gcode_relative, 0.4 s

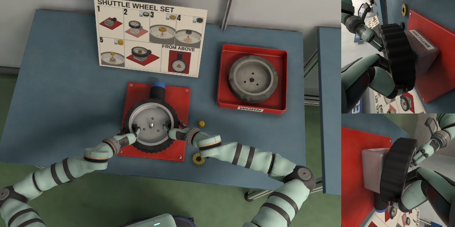R 519 -99 112, 76 4 -65, -5 100 1, 21, tips 11 22 103, 18 56 105, 4 55 104. L 512 70 110, 75 3 -66, -6 100 -3, 21, tips 10 -21 104, 16 -54 105, 4 -55 105. Base. Camera 142 -63 1324, 33 -2 -95, -7 -100 0

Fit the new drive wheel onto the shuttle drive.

T1 G91 G1 X0.2 Y-0.3 Z-0.7 A0.0 B0.0 C0.0 S26.6
T1 M100 (thumb) -2.0 -33.0 13.9
T1 M100 (index) 0.6 17.4 5.4
T1 M100 (middle) 0.3 16.2 6.9
T2 G91 G1 X0.2 Y0.0 Z-1.0 A0.0 B0.0 C0.0 S26.3
T2 M100 (thumb) -4.4 35.4 15.3
T2 M100 (index) -1.1 -23.4 9.3
T2 M100 (middle) 0.2 -14.2 5.1
